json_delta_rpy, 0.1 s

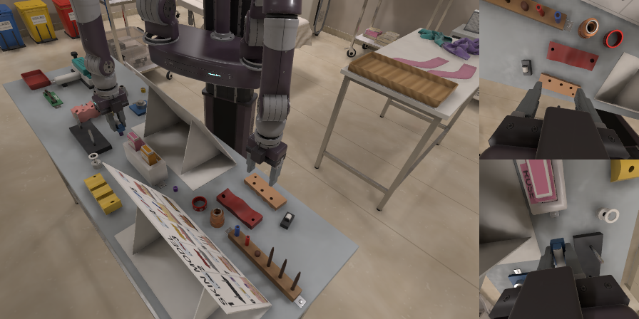R 341 -212 979, 0 0 -100, 92 -39 0, 25. L 387 332 1025, 0 0 -100, -29 -96 0, 66. Base. Camera 934 456 1611, -68 -24 -69, -38 92 6

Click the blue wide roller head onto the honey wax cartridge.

{"right": {"position": {"x": 5.7, "y": 13.0, "z": 20.0}, "rotation": {"roll": -0.1, "pitch": 0.0, "yaw": -0.3}, "grip": 0.01}}
